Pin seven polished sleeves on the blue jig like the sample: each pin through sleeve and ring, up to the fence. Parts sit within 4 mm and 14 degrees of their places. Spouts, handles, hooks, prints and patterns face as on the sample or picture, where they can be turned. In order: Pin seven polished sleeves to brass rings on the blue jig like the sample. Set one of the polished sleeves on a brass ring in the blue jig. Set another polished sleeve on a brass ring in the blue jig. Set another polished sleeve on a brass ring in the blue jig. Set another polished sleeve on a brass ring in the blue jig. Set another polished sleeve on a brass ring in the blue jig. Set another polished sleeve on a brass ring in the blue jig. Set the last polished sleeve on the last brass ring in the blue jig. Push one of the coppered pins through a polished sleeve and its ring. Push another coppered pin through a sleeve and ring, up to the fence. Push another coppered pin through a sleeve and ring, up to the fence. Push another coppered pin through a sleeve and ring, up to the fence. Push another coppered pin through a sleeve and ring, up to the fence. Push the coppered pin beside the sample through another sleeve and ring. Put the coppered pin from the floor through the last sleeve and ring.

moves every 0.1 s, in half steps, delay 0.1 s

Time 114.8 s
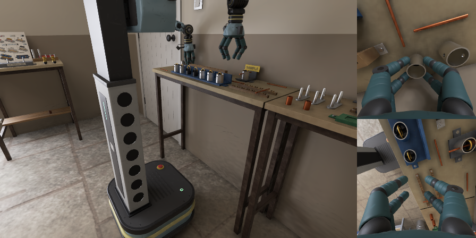C525 R558526469500600500596500528032t519476631i519524631m481524631r481476631e568444398 L518552603509600502475500597023t519519631i519480631m481478631r481521631e446471575

Lt500494500i500506500r500495500
Lt500498499i500503499m500502499r500497499
Lt500495498i500508497m500508497r500492497
Lt500493496i500511495m500511495r500489495
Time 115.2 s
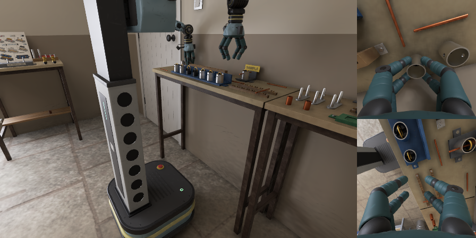C525 R558526469500600500596500528032t519476631i519524631m481524631r481476631e568444398 L518552603509600502475500597016t519515632i519483632m481481632r481518632e446471575

Lt500495498i500508497m500508497r500493497
hold
Lt499497499i500506498
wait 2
L497494494500502500500
L497486486500506500500
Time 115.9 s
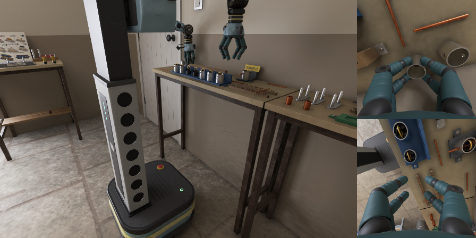C525 R558526469500600500596500528032t519476631i519524631m481524631r481476631e568444398 L518552603509600502475500597014t519515631i519484631m481482631r481517631e446471575

L496464459500516500500
L495442429500528500500
L491422397500542500500
L490412373500554500500t500495498i500507497m500509497r500491497
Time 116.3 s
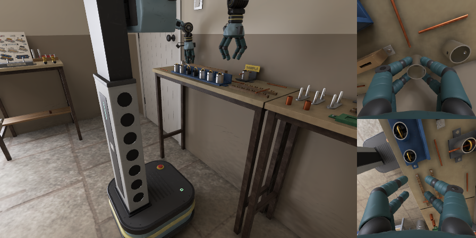C525 R558526469500600500596500528032t519476631i519524631m481524631r481476631e568444398 L517547598509600502482500598014t519515631i519484631m481482631r481517631e442469576

L488420357500560500500i500509497r500490497
L487436350499564501500m500510497e480472503
L486460349499564501500
L486478349499566501500
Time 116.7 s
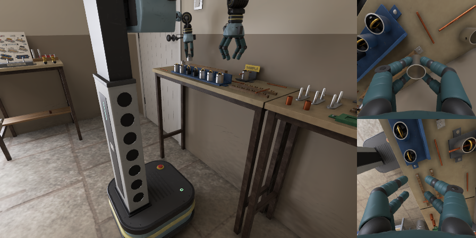C525 R558526469500600500596500528032t519476631i519524631m481524631r481476631e568444398 L516534577509600500514499599013t519514630i519485631m481482631r481517631e435464577

L486490349499566501500
L488496351499564501500
L490500361499560501500
L490506378499552501500
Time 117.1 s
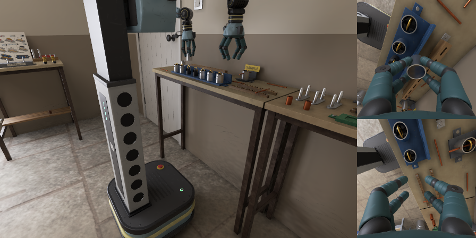C525 R558526469500600500596500528032t519476631i519524631m481524631r481476631e568444398 L514532552508600497549499587013t519514630i519485631m481483631r481517631e438463577

L491512411497538500500
L493518442497524500500
L496514470497512500500
hold
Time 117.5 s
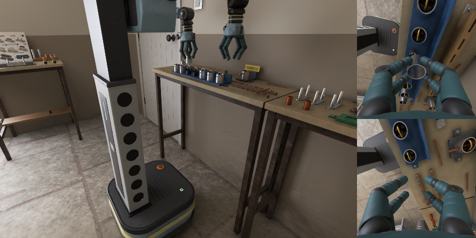C525 R558526469500600500596500528032t519476631i519524631m481524631r481476631e568444398 L513533536507600495569499573013t519514630i519485631m481483631r481517631e444464576

hold
hold
hold
L497510500
L497522500
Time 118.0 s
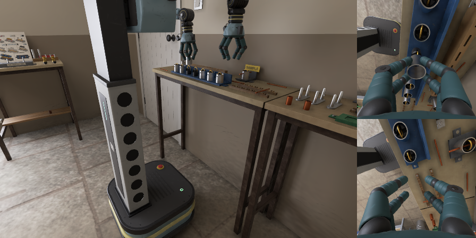C525 R558526469500600500596500528032t519476631i519524631m481524631r481476631e568444398 L512534534507600494570500571013t519514630i519485631m481483631r481517631e444464576

L497534500
L497538500
L497540497
L497540497e507510499
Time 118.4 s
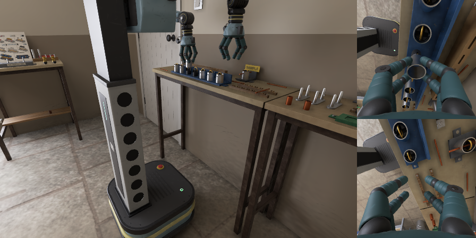C525 R558526469500600500596500528032t519476631i519524631m481524631r481476631e568444398 L512538534506600494570500571013t519514630i519485631m481483631r481517631e445466576

L499536499
L499534499
L499528499
L499522499
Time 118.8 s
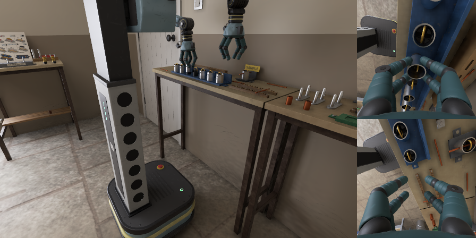C525 R558526469500600500596500528032t519476631i519524631m481524631r481476631e568444398 L512545534506600494570500571013t519514630i519485631m481483631r481517631e446468575

L499514499
L499508499t499497499i500507497m500508497r500493497
Lt500499500i500502499m500503499r500497499
Lt500501500i500499500m500499500r500501500
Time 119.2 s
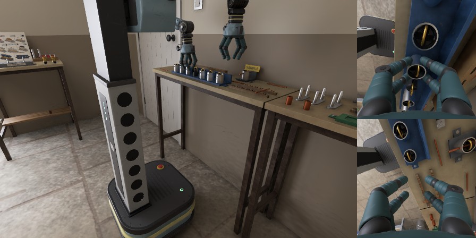C525 R558526469500600500596500528032t519476631i519524631m481524631r481476631e568444398 L512549534506600494570500571014t519514630i519485631m481483631r481517631e447470575

Lt500503500i500497500m500497500r500503500
Lt500505500i500495500m500495500r500505500
Lt500509500i500491500m500492500r500508500
Lt499508500i500492500r500506500
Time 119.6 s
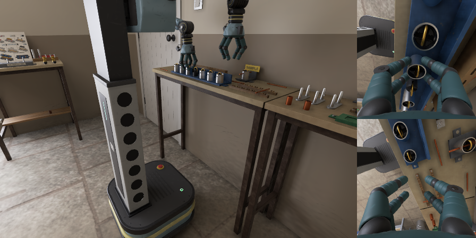C525 R558526469500600500596500528032t519476631i519524631m481524631r481476631e568444398 L512549534507600494570500571020t519518631i519482631m481480631r481520631e447470575

Lt499504500i500496500m500498500r500502500
hold
hold
L497492500
L497482500
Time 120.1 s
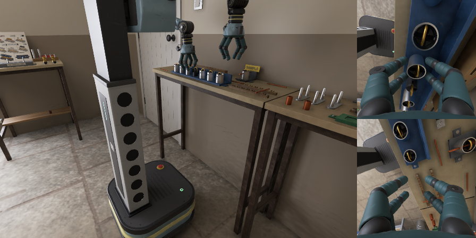C525 R558526469500600500596500528032t519476631i519524631m481524631r481476631e568444398 L512549534507600494570500571033t518524631i519475631m481475631r481525631e447470575

L497460500
L497440506
L496436527503504500500
L494442551503510500500
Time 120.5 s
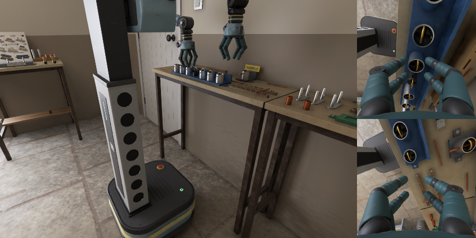C525 R558526469500600500596500528032t519476631i519524631m481524631r481476631e568444398 L512542535507600494570500571033t518524631i519475631m481475631r481525631e445468576

L491462585504516499500
L489480614507520499500
L488492633507524499500
L485498641509526497500e453488501
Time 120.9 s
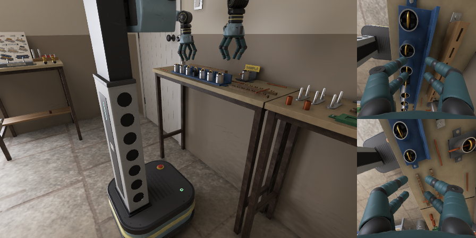C525 R558526469500600500596500528032t519476631i519524631m481524631r481476631e568444398 L511536549507600496576497564033t518524631i519475631m481475631r481525631e438464577

L485498644509526497500
L485498644510526496500
L485498644510526496500
L485500644510526496500
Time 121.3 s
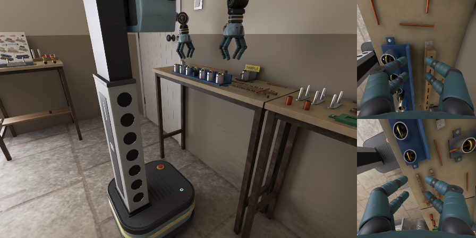C525 R558526469500600500596500528032t519476631i519524631m481524631r481476631e568444398 L509536570508600498584494554033t518524631i519475631m481475631r481525631e431463577

L485500644510526496500
L485500644510526496500
L486500643510526496500
L488504636510524496500
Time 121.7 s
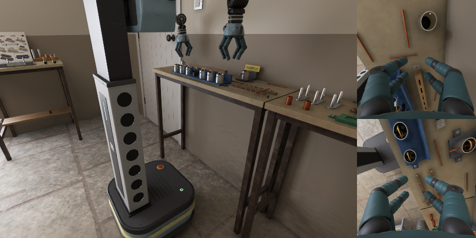C525 R558526469500600500596500528032t519476631i519524631m481524631r481476631e568444398 L507536595510599501591490540033t518524631i519475631m481475631r481525631e429464576

L489518612507520496500
L491532585506516497500
L494538551506510497500
L498532524
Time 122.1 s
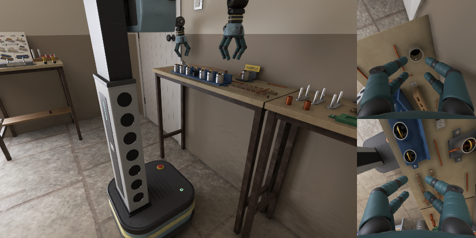C525 R558526469500600500596500528032t519476631i519524631m481524631r481476631e568444398 L505540616513599502595487527033t518524631i519475631m481475631r481525631e434466577

L499520507
L500508500
hold
hold
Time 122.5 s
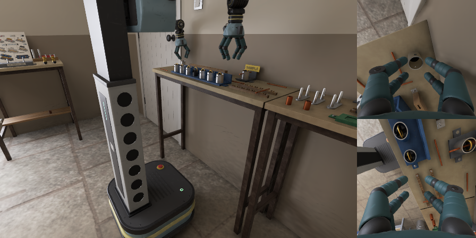C525 R558526469500600500596500528032t519476631i519524631m481524631r481476631e568444398 L505543618514599504596486526033t518524631i519475631m481475631r481525631e435467576

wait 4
L500498497
hold
hold
L500490497503500503500
L500484494508500506500
L501484493523500514500
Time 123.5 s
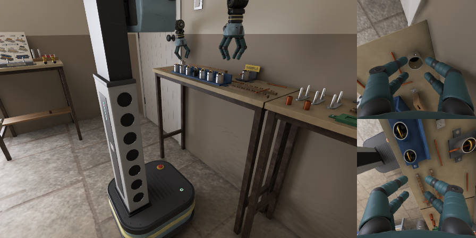C525 R558526469500600500596500528032t519476631i519524631m481524631r481476631e568444398 L505543618513599504596486526033t518524631i519475631m481475631r481525631e436467576

L501490490537500523500e516482502
L504498490549498530500e531482500
L507504490553496532500
L506518492548496526500
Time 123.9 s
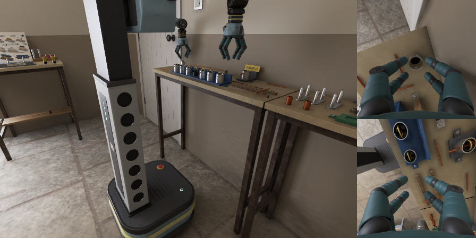C525 R558526469500600500596500528032t519476631i519524631m481524631r481476631e568444398 L505542618502598521597493524033t518524631i519475631m481475631r481525631e437465577

L504534493537496520500
L500552494
L500560497
L499550499504500501500
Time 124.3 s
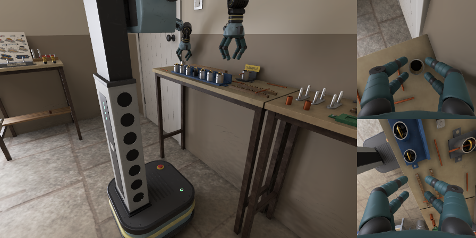C525 R558526469500600500596500528032t519476631i519524631m481524631r481476631e567444398 L506546617489590543597500525033t518524631i519475631m481475631r481525631e444466576

L499534499t500496500i500505500m500505500r500495500
hold
L497506497t500496500i500505500m500505500r500495500
Lt500496500i500505500m500505500r500495500
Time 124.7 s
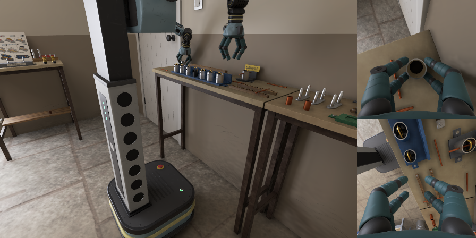C525 R558526469500600500596500528032t519476631i519524631m481524631r481476631e567444398 L506553618488589544597500525027t518522631i519478631m481478631r481522631e447469575

Lt500501500i500499500m500505500r500495500
Lt500499500i500502500m500501500r500499500
Lt500496499i500507498m500506498r500494498
Li500508498
Lm500506498
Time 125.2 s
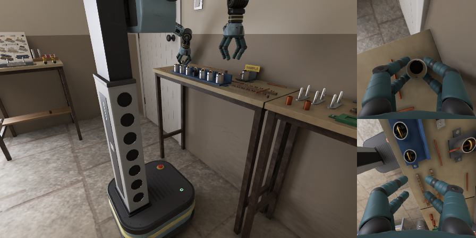C525 R558526469500600500596500528032t519476631i519524631m481524631r481476631e567444398 L506554617489589544597500525023t518520631i519481631m481482631r481518631e446469575

Lm500506498
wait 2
L500494494
L502488487500504500500
L503468466500512500500
L506448441500520500500
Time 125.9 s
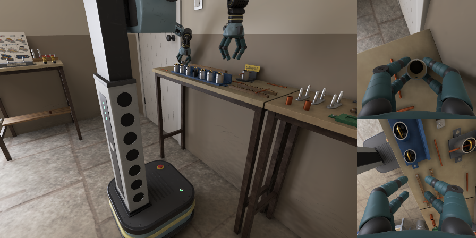C525 R558526469500600500596500528032t519476631i519524631m481524631r481476631e567444398 L506553617489589544597500525023t518520631i519481631m481482631r481518631e446469575

L512428410500532500500
L515418384500540500500t500495498i500508497m500506498r500493498
L517420369500546500500t500494498i500509497m500507498r500492497
L518430362499548501500m500508497e483472500
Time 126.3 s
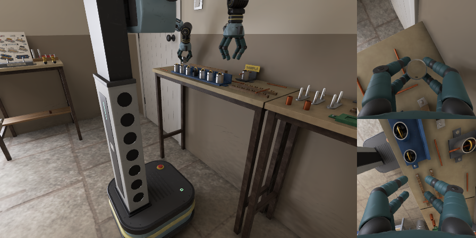C525 R558526469500600500596500528032t519476631i519524631m481524631r481476631e567444398 L508543604496589546600500509022t518520631i519481631m481482631r481518631e440464576

L518452362499548501500r500492497e497480500
L518472362499550501500i500509497e510484499
L518488359499550501500
L518494359499550501500
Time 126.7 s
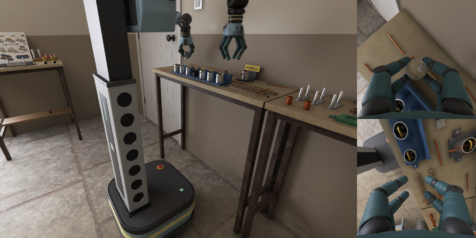C525 R558526469500600500596500528032t519476631i519524631m481524631r481476631e568444398 L512534582509589545598500482021t519519630i519481631m481483630r481517630e437460577

L518496359499550501500
L518498359500550500500
L518500359499550499500
L518500359497550500500e572498485
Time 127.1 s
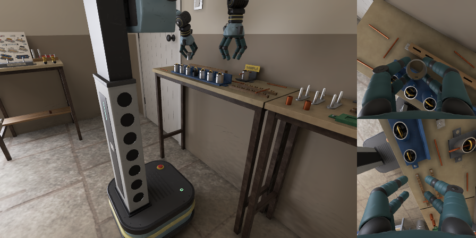C525 R558526469500600500596500528032t519476631i519524631m481524631r481476631e568444398 L515533559521589541589500455021t519519630i519481631m481483630r481517630e443460576

L518500362497550500500
L518500364499548501500
L515504376500544500500
L512508393500538500500
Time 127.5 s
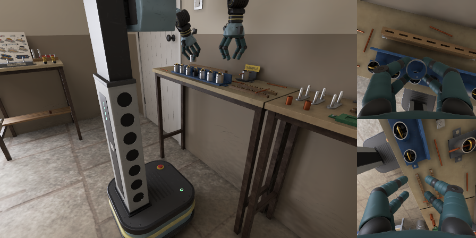C525 R558526469500600500596500528032t519476631i519524631m481524631r481476631e568443398 L519533536531589533573500431021t519519630i519481631m481483630r481517630e456460573

L508512422499528499500m500506499
L505516451497518500500
hold
L499506490
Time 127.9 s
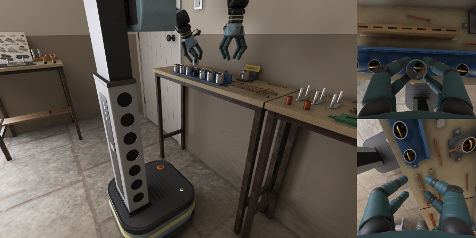C525 R558526469500600500596500528032t519476631i519524631m481524631r481476631e568443398 L521535522536589528560500420021t519519630i519481631m481484630r481517630e465462569

L497502497
hold
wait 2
Lr500495499
hold
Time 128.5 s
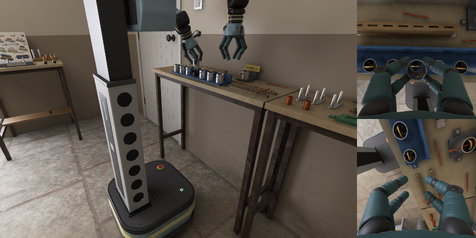C525 R558526469500600500596500528032t519476631i519524631m481524631r481476631e568443398 L521536520537589526558500419021t519519630i519481631m481484631r481516630e466463569

L497500503
hold
hold
hold
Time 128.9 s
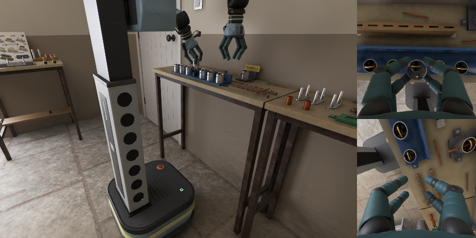C525 R558526469500600500596500528032t519476631i519524631m481524631r481476631e568443398 L521536520537589526558500419021t519519630i519481631m481484631r481516630e466463569

hold
L497508500497500503500
L497518500494500508500
L499530501491500514500
L499536501489500517500
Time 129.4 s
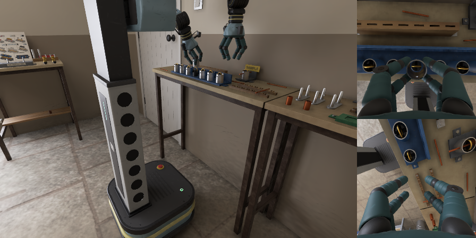C525 R558526469500600500596500528032t519476631i519524631m481524631r481476631e568443398 L521538520535590525558500419021t519519630i519481631m481484631r481516630e466464569

L499540501491500514500
L497540500
L499538499e509516494
L499534499e509514494
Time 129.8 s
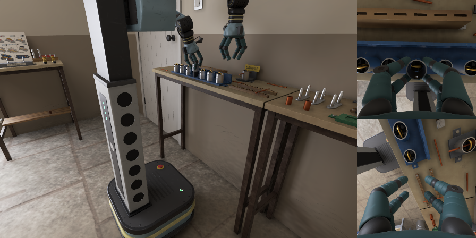C525 R558526469500600500596500528032t519476631i519524631m481524631r481476631e568443398 L521543521528594521558501419021t519519630i519481631m481484631r481516630e466466569

L499528499e507512496
L497522500e503512497
L497514500e501508499
L497508500t500496499i501507498m501504499r501496499e501504499
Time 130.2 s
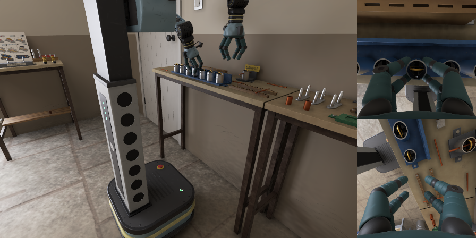C525 R558526469500600500596500528032t519476631i519524631m481524631r481476631e568444398 L521550520527594520558501419021t519519630i519481631m481484631r481516630e467469568

Lt500499499i500502499m500501499r500499499
Lt500501500i500499500m500499500r500501500
Lt500503500i500497500m500497500r500503500
Lt500504500i500496500m500495500r500505500
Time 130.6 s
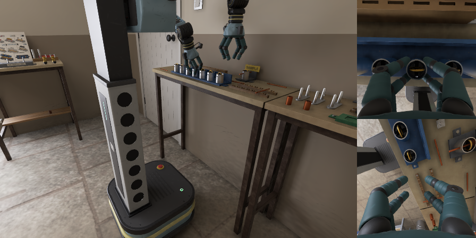C525 R558526469500600500596500528032t519476631i519524631m481524631r481476631e568444398 L521551520527594520558501419024t519520630i519480631m481483631r481517630e467469568

Lm500496500r500504500
Lm500496500r500504500
Lm500496500r500503500
Li500499500
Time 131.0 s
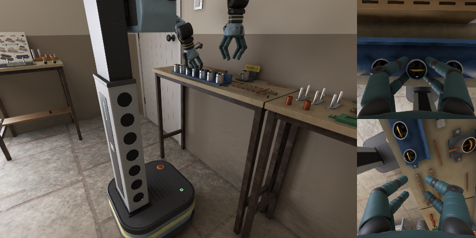C525 R558526469500600500596500528032t519476631i519524631m481524631r481476631e568444398 L521551520527594520558501419031t519524630i519477631m481479631r481522630e467469568

hold
Lr500501500
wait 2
L499482499
L499466499
L499452499
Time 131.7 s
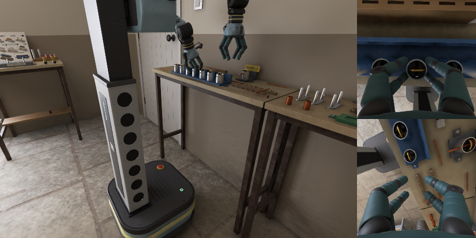C525 R558526469500600500596500528032t519476631i519524631m481524631r481476631e568444398 L521550520527594520558501419032t519524630i519476631m481476631r481524631e467469568

L497452500
L497460500
L499472501
L500484500
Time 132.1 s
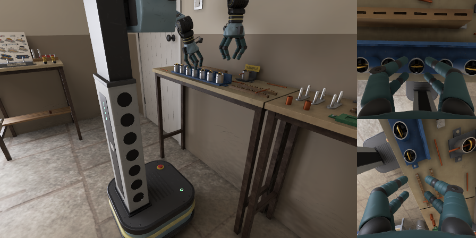C525 R558526469500600500596500528032t519476631i519524631m481524631r481476631e568444398 L521543520528594520558500419032t519524630i519476631m481476631r481524631e466465569

hold
hold
hold
Lt500501501m500499501r500501501
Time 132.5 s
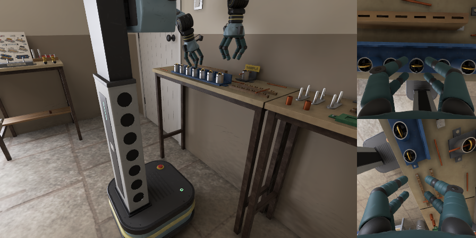C525 R558526469500600500596500528032t519476631i519524631m481524631r481476631e568444398 L521541520527594520558501419032t519524630i519476631m481476631r481524631e466464569

Lt500507502i500493502m500493502r500507502
Lt500520504i500480504m500480504r500520504
Lt500530502i500467502m500467502r500533502
Lt500531499i500465498m500465498r500535498
Lt500524497i500474497r500526497
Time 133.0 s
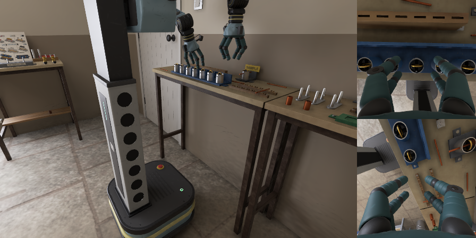C525 R558526469500600500596500528032t519476631i519524631m481524631r481476631e568444398 L521541520527594520558501419078t519548634i519454635m481453635r481546635e466464569

Li500486497m500486497r500514497
hold
Li500498499
L497496500t500494500i500505500m500506500r500495500
L496488504499502501500t500488500i500511500m500512500r500489500
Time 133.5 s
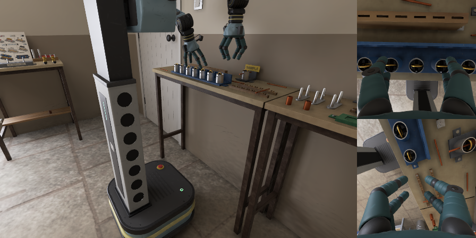C525 R558526469500600500596500528032t519476631i519524631m481524631r481476631e568444398 L521541520527594520558501419112t519566631i519435631m481434631r481565631e466464569

L493478510i500511500r500489500
L486474528497502503500t500490499i500510499m500510499r500490499
L480476548496502504500t500490499i500510499m500510499r500490499
L473484569494504508500t500489497i500510499m500511498r500490499
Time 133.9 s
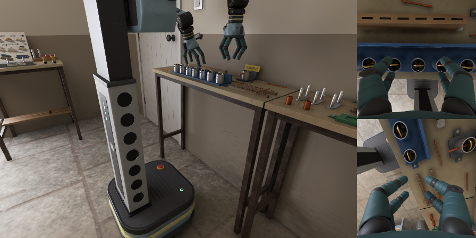C525 R558526469500600500596500528032t519476631i519524631m481524631r481476631e568444398 L520538522527594519557500418091t519553631i519446632m481446631r481554632e463463570

L467492580493504510500t500488489i500511492m500512492r500489492
L464496589493504513500t500483483i500513487m500514486r500487487e412484522
L463498590493504513500t500485484i500517483m500516483r500483483
L463498590493506513500t501489489i500514486m500513486r500486486
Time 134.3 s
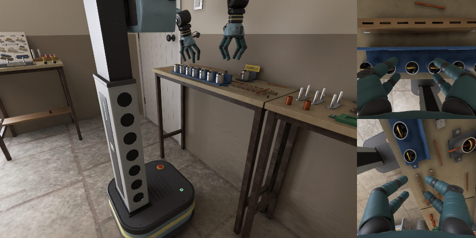C525 R558526469500600500596500528032t519476631i519524631m481524631r481476631e568444398 L515537534522596515555500417061t518537622i519459626m481460625r481541626e449460575

L463500590491506511500t501491493i500510489m500509489r500490489
L463500590494506511500t500492496i500508493m500508494r500492493
L463498590494504511500t500491498i500508496m500509497r500492496
L463498590494504511500t500495500i500510498m500510499r500490498
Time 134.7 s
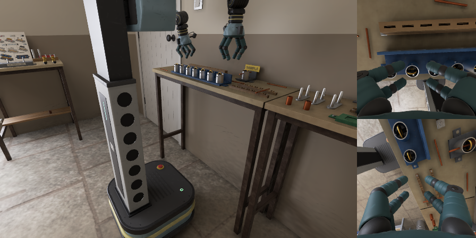C525 R558526469500600500596500528032t519476631i519524631m481524631r481476631e568443398 L509537550516598510552500415032t519523609i519474611m481474610r481526611e435459577

L464498592493504513500t500495500i500506499m500506499r500494499
L464500592493506513500i500505500m500505500r500495500
L464500592494506511500t500498499i500502499m500502499r500498499
L463498590494506511500t500497499i500504498m500505498r500496498
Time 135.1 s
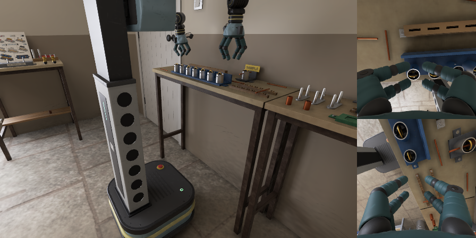C525 R558526469500600500596500528032t519476631i519524631m481524631r481476631e568443398 L503537565509599505550499413018t519516609i519482609m481483609r481518609e426460576

L463498587494506511500t500499499i500501499m500501499r500499499
L467498578494504511500t500498499i500503498m500503498r500497498
L474500565496504510500t500501501i500500501m500499501r500500501
L481500544
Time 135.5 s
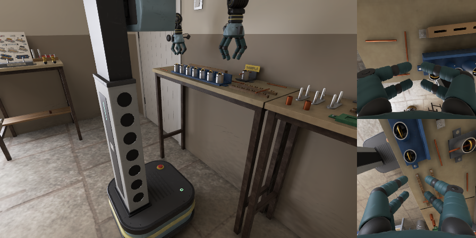C525 R558526469500600500596500528032t519476631i519524631m481524631r481476631e568443398 L497537580503600500547499412013t519514608i519485608m481486608r481515608e422460575

L490506524
L494520508r500500501
L497538503501500501500
Re500500500 L499562499e524508504
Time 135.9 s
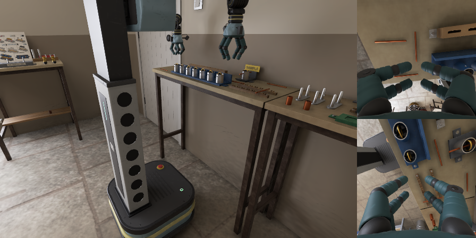C525 R558526469500600500596500528032t519476631i519524631m481524631r481476631e568443398 L495538586500600499546499411014t519515609i519485609m481485609r481515609e422461575

L499578499
L499582499
L497574497
L497554497
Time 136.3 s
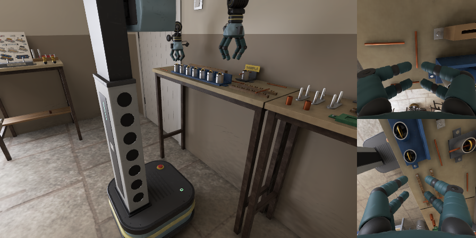C525 R558526469500600500596500528032t519476631i519524631m481524631r481476631e568443398 L495550586500600499546500411014t519515609i519485609m481485609r481515609e426463576

L499532496
L499514499
hold
hold
